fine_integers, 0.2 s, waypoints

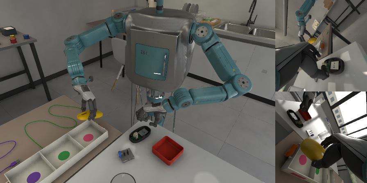R 555 -120 124, 36 9 -93, 33 92 21, 59, tips 16 10 125, 21 84 125, 4 84 125. L 437 114 69, 29 -21 -93, -24 93 -28, 21, tips 16 -21 107, 17 -70 107, 6 -44 73. Base. Camera 1019 364 682, -74 -37 -56, -45 89 1
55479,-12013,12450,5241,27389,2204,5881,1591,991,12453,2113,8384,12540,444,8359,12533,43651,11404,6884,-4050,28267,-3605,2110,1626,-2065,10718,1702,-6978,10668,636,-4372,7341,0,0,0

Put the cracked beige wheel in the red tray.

55300,-13697,12655,5230,27311,2265,4411,1845,4197,11846,2040,6313,12251,414,7205,12336,44544,11349,6561,-6132,28635,-3884,1774,1626,-2065,10618,1602,-7178,10768,636,-4372,7441,-17,-19,0
